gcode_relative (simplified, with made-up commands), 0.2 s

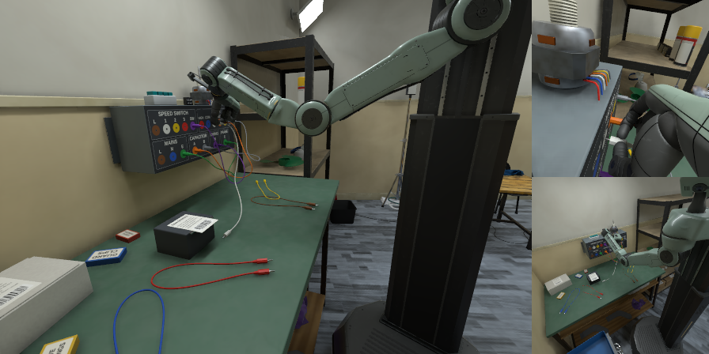R 273 -737 1111, -1 -49 -87, -96 -23 14, 0, tips 22 43 129, 25 67 132, 8 54 76, -13 51 68. Base. Camera 868 90 1173, -69 -67 -28, -69 73 -3

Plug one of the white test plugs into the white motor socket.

G91 G1 X1.6 Y-3.3 Z-0.1 A0.0 B0.0 C0.0 S0.5
M100 (thumb) 1.0 4.3 -4.1
M100 (index) 1.2 -3.8 -3.7
